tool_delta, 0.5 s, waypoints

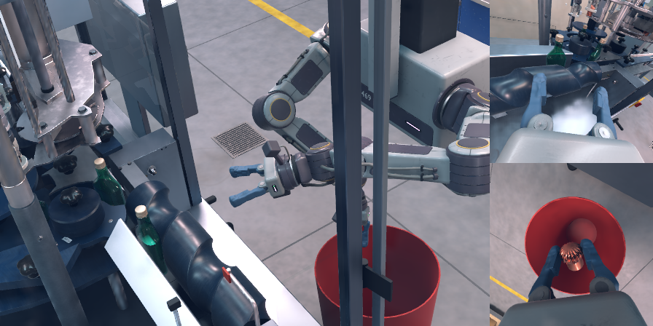R 140 1314 1251, 0 93 -37, -96 10 26, 28. L -116 882 1011, -98 22 -1, -1 1 100, 72. Base. Camera 1942, -7 63 77, 99 11 0

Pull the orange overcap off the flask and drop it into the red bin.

R450471532502489500473 L499502497500500500500 B500500500
